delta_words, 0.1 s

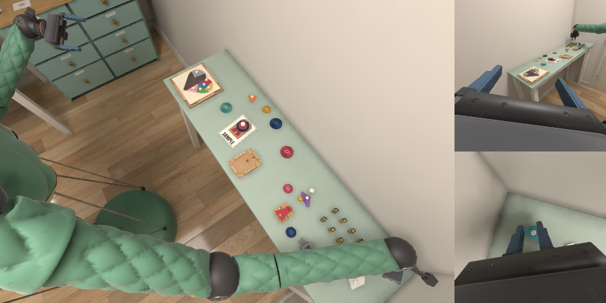R 563 879 -70, 46 86 -24, -46 0 -89, 27. L -601 668 789, 99 7 -12, -14 37 -92, 110. Base. Camera 936, -1 92 38, 100 1 0

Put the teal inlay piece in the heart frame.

R down 4 tipaway 0 L right 0 tipaway 0 B500500500
